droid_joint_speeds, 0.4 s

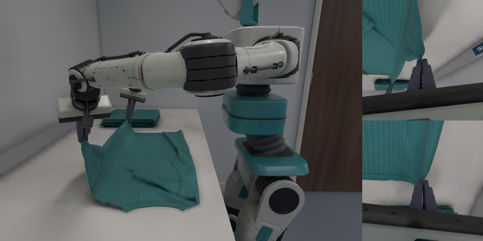R joints 97 48 -115 82 -90 58 -59, 589 -324 80, 26 2 -97, 96 6 26, 3. L joints 85 52 -91 86 107 -49 -32, 605 183 163, 35 -55 -76, 84 54 1, 3. Torso joints 380. Base. Camera 295 856 399, 1 -97 -26, -100 -1 1

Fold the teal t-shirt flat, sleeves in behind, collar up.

[0.09, 0.19, -0.04, 0.34, -0.17, -0.01, 0.19, 1.00, -0.06, 0.22, 0.19, 0.23, 0.32, -0.30, -0.62, 0.99, 0.003, 0.000, 0.000, 0.000]
